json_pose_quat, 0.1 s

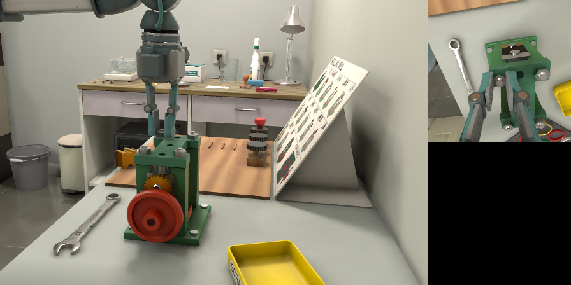R 750 97 163, 0 0 -100, 99 -12 0, 16. Base. Camera 931 -569 336, -13 95 -28, 99 14 3
{"arm": {"position": [0.750, 0.097, 0.163], "rotation": [0.002, 0.748, 0.664, -0.001], "gripper": 0.016}, "base": [0.000, 0.000, 0.000]}

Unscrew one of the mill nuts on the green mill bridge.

{"arm": {"position": [0.750, 0.097, 0.162], "rotation": [0.002, 0.516, 0.857, 0.000], "gripper": 0.000}}
